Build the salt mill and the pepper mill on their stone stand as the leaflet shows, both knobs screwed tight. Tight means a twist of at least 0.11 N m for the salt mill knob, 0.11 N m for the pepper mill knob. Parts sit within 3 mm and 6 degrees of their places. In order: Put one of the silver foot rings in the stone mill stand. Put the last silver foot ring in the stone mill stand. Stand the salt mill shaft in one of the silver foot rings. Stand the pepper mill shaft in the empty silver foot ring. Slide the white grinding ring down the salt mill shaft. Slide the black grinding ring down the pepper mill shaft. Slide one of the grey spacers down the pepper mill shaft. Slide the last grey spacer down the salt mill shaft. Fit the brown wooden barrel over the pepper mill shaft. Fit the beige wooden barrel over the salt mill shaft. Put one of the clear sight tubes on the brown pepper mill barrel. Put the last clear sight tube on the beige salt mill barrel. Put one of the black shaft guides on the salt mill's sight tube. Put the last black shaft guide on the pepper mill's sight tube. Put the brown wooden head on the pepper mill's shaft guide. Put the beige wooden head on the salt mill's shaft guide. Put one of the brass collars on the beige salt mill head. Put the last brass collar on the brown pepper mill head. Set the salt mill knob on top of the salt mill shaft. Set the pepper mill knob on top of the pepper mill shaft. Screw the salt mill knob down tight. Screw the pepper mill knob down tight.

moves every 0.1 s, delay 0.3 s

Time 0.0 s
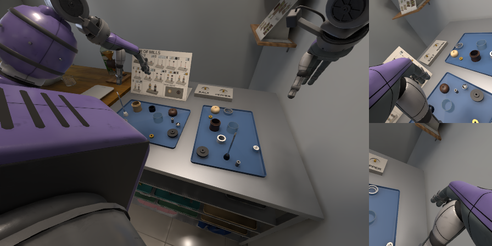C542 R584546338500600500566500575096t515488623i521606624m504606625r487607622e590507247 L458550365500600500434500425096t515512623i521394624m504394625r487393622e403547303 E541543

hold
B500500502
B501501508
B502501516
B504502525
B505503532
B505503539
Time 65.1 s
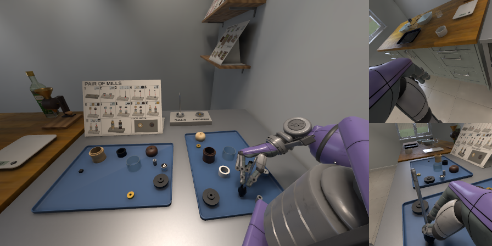C531 R550591316469576444411497545000t515535625i517552626m507544569r490541561e614548267 L378552166500600500578500438096t515512623i521394624m504394625r487393622e433561125 E448531

R498475537500508500500e496498524
R498474542500511500500e495502523
R498477544500514500500
R498481543500517500500
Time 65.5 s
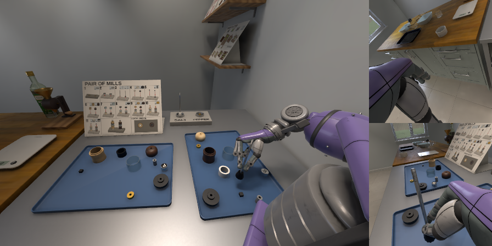C531 R549582329465576446414497550000t515535625i517552626m507544569r490541561e613546276 L378552166500600500578500438096t515512623i521394624m504394625r487393622e433561125 E448531

R499486541500518500500
R499489539501518500500
R499492539501519500500
R499494538500519500500
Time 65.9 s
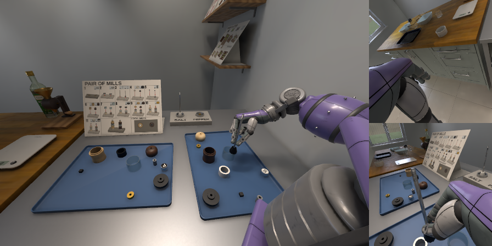C531 R548573347454576455427497569000t515535625i517552626m507544569r490541561e611544284 L378551166500600500578500438096t515512623i521394624m504394625r487393622e433561125 E448531

R498496538500518500500
R498497539501518499500
R499498539501519499500
R499499539500519500500
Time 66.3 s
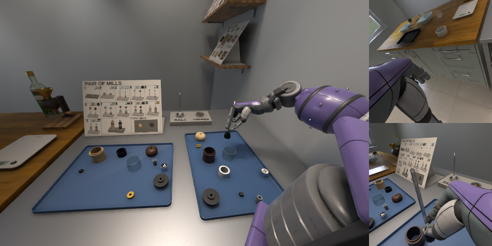C531 R546570365443576469449497586000t515535625i517552626m507544569r490541561e609541290 L378551166500600500578500438096t515512623i521394624m504394625r487393622e433561125 E448531

R498500540500519500500
R497501540501519500500
R498502539501519499500
R498502538501519499500
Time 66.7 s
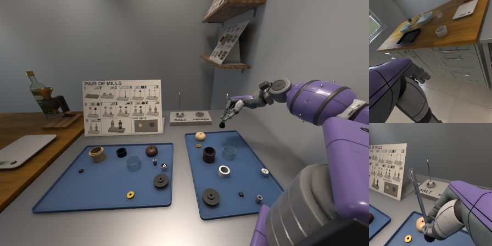C531 R545570383437576484473498596000t515535625i517552626m507544569r490541561e606537296 L378551166500600500578500438096t515512623i521394624m504394625r487393622e433561125 E448531

R498503538501518500500
R498504539501518500500
R497505539501519499500
R497506539500519499500
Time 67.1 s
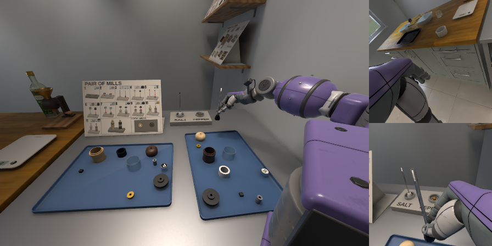C531 R544570398435576500497497600000t515535625i517552626m507544569r490541561e603533302 L378551166500600500578500438096t515512623i521394624m504394625r487393622e433561125 E448531

R497508541500519500500
R497510543501518500500
R497514545501517499500
R497517545501515499500
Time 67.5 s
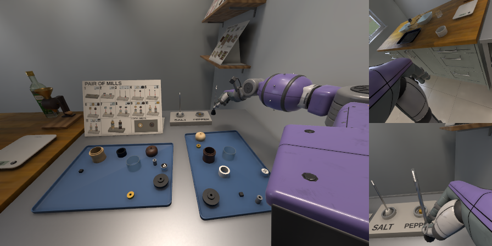C531 R543572416438576517524498597000t515535625i517552626m507544569r490541561e595530312 L378551166500600500578500438096t515512623i521394624m504394625r487393622e433561125 E448531

R495518542501511499500
R493518536501507499500
R491516527500505499500
R490514518
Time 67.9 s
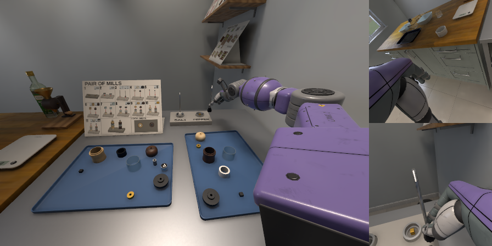C531 R541578435443576531545498589000t515535625i517552626m507544569r490541561e581536325 L378551166500600500578500438096t515512623i521394624m504394625r487393622e433561125 E448531

R492510510
R494506505501501499500
R497503502
hold
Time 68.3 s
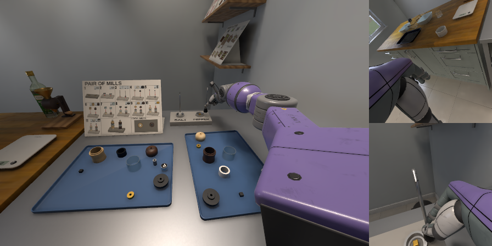C531 R537585445445577533550498587000t515535625i517552626m507544569r490541561e563543334 L378551166500600500578500438096t515512623i521394624m504394625r487393622e433561125 E448531

hold
hold
R497500500500499500500
R492500500499497501500
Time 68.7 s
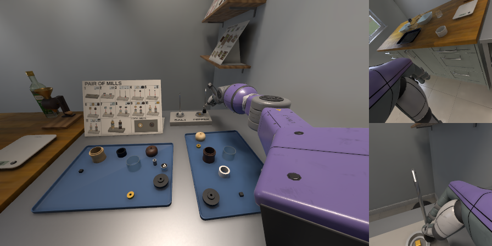C531 R536586446446577534550497587000t515535625i517552626m507544569r490541561e561543334 L378551166500600500578500438096t515512623i521394624m504394625r487393622e433561125 E448531

R490500501498496501500
R488501502498495501500
R489501501498495501500
R491502500
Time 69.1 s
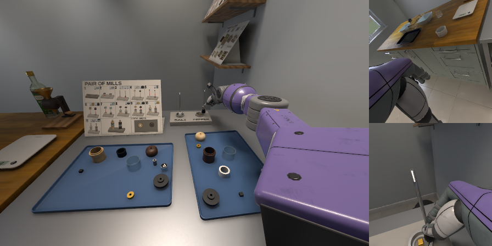C531 R533586446444577531547499588000t515535625i517552626m507544569r490541561e559544335 L378551166500600500578500438096t515512623i521394624m504394625r487393622e433561125 E448531

R494502500499499500500
R497503500
hold
hold
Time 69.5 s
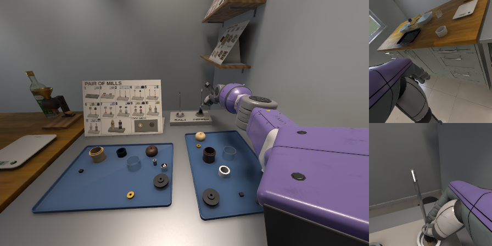C531 R529587446442577527543501590000t515535625i517552626m507544569r490541561e553545336 L378551166500600500578500438096t515512623i521394624m504394625r487393622e433561125 E448531

hold
R500500500
R500501500
hold
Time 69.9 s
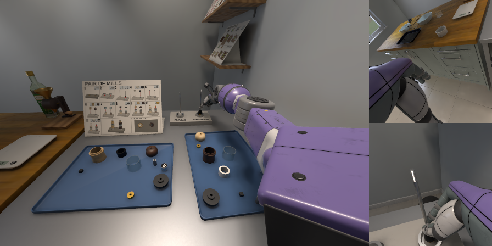C531 R529587446442577526543501590000t515535625i517552626m507544569r490541561e552545336 L378551166500600500578500438096t515512623i521394624m504394625r487393622e433561125 E448531

R500501500
R500502500501500501500
hold
R501501500500500500500
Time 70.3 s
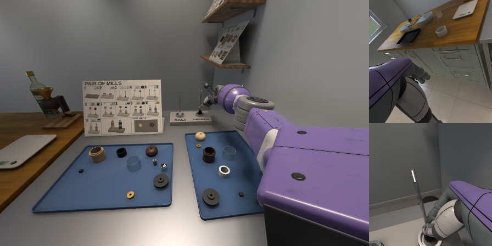C531 R529588446442577527543501590000t515535625i517552626m507544569r490541561e552545337 L378551166500600500578500438096t515512623i521394624m504394625r487393622e433561125 E448531

R500501500
R499502500
R500504500
R501504500
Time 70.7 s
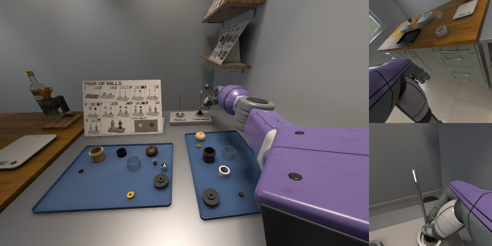C531 R529589446441576527543501590000t515535625i517552626m507544569r490541561e552546336 L378551166500600500578500438096t515512623i521394624m504394625r487393622e433561125 E448531

R500504500
R500503500
hold
R500500500
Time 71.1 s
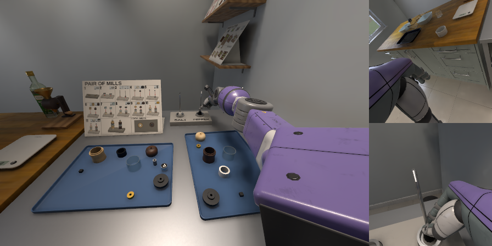C531 R529590446441576527543501590000t515535625i517552626m507544569r490541561e552546336 L378551166500600500578500438096t515512623i521394624m504394625r487393622e433561125 E448531

hold
hold
Rt500503499i500498499
R500500500500499500500t499500500i500501500
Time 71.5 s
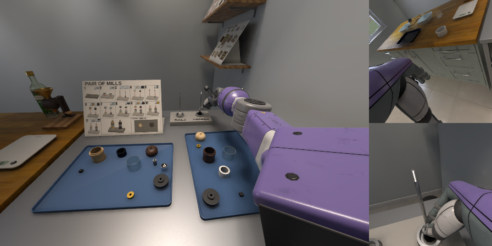C531 R529591446441576527543501590000t515535625i517552626m507544569r490541561e551547337 L378551166500600500578500438096t515512623i521394624m504394625r487393622e433561125 E448531

Rt500499500
R500500500500500500500t501499500i500503501
Rt501499500i500504501
R501499500t500498499i499505500
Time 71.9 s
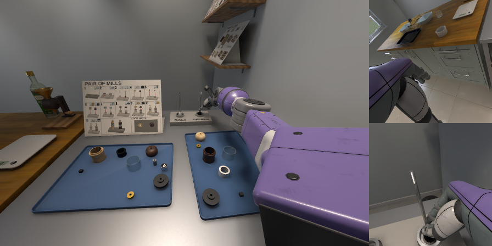C531 R529591446441576526542501591000t515533625i517551625m507544569r490541561e550547337 L378551166500600500578500438096t515512623i521394624m504394625r487393622e433561125 E448531

R503496499t500493499i498512499m500500502r500500502
R506492497t500488500i498518500m500500504r500499503
R512485494t500484500i499523500m500500504r500499504
R516480490500499500500t500484500i500519499m500500503
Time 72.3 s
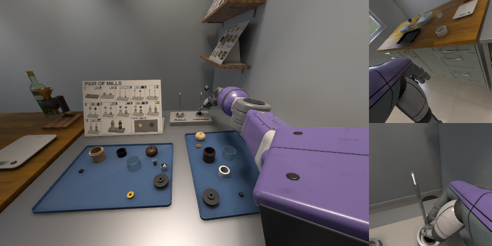C531 R529590446441576527542501591002t515532625i517553626m507544569r490541561e550547337 L378551166500600500578500438096t515512623i521394624m504394625r487393622e433561125 E448531

R517480483500498500500t500490500i500511499r500500502
R515484475500496500500t500497500m500500501
R513490464500491500500
R510496456500486500500
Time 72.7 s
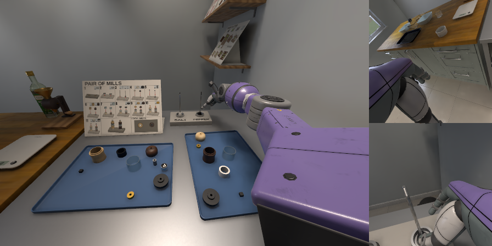C531 R535583442441576526541501591033t515513624i515578625m507544573r490540565e566542333 L378551166500600500578500438096t515512623i521394624m504394625r487393622e433561125 E448531

R507501457499483501500
R504502462499481501500m500500501e526490480
R503502468500481500500e518497485
R503502470500481500500
